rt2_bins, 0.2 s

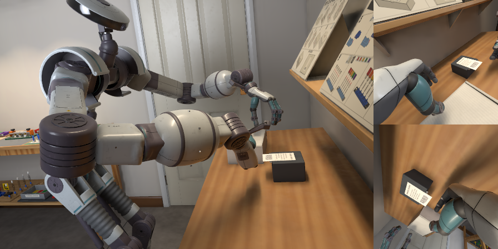R 659 -103 139, 6 100 -3, 5 -3 -100, 17, tips 21 32 153, 23 84 155, 8 55 93. L 717 202 150, -2 -28 -96, -91 41 -10, 62, tips 21 -17 153, 30 -99 155, 6 -99 154. Base. Camera 706 -1168 495, -24 94 -23, 97 22 -13

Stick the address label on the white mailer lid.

0 136 126 108 132 133 124 218 128 128 128 128 128 128 128 128 128 127 129 130 136 110 107 121 128 128 128 128 128 128 128 128 128 128 128 128
